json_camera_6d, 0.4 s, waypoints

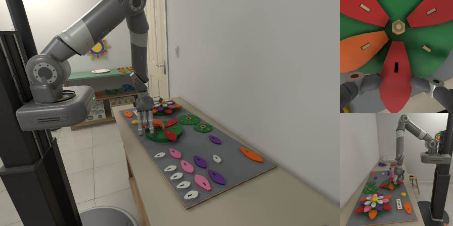R -118 68 1115, 15 92 37, -6 38 -92, 45, tips 0 -36 158, 30 104 172, 0 32 160, -30 103 172. Base. Camera 563, -3 -92 -39
{"arm": {"position": [-0.118, 0.068, 1.115], "rotation": [0.987, -0.121, -0.110, -0.056, 0.377, -0.925], "gripper": 0.045, "thumb": [0.000, -0.036, 0.158], "index": [0.030, 0.104, 0.172], "middle": [0.000, 0.032, 0.160], "ring": [-0.030, 0.103, 0.172]}, "base": [0.000, 0.000, 0.000]}

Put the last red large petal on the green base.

{"arm": {"position": [-0.118, 0.074, 1.117], "rotation": [0.987, -0.122, -0.109, -0.055, 0.379, -0.924], "gripper": 0.030, "thumb": [0.000, -0.034, 0.158], "index": [0.030, 0.105, 0.171], "middle": [0.000, 0.028, 0.158], "ring": [-0.030, 0.103, 0.172]}, "base": [0.000, 0.000, 0.000]}
